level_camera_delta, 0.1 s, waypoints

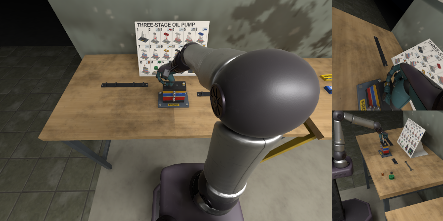R -3 474 491, 0 100 0, -72 0 69, 1, tips 17 35 106, 21 58 108, 7 45 69, -10 42 62, -22 40 56. Camera 594, 0 82 57, 100 0 0

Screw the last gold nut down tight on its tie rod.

R500500500500500500499t503507496i499492496m500500499r500500499l500500500
